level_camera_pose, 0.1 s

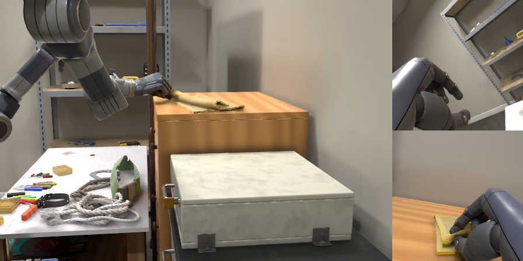R -94 161 1485, 63 57 53, 72 -69 -12, 0, tips 6 42 122, 17 53 125, 7 45 63, -10 43 56, -22 42 51. L -487 65 1554, -22 71 67, 22 71 -67, 7, tips 15 -31 124, 16 -63 125, 7 -43 74, -10 -40 66, -21 -39 59. Camera 1236, 0 19 98, 100 0 0
R476540621563557553572431488000t500500500i500500500m500500500r500500500l500500500 L378516639478571567522571433007t500500500i500500500m500500500r500500500l500500500

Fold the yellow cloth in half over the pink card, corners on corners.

R477540621t509498501i499500499m500499507r500498506l501498506 Lt501500500r500500499l500500499
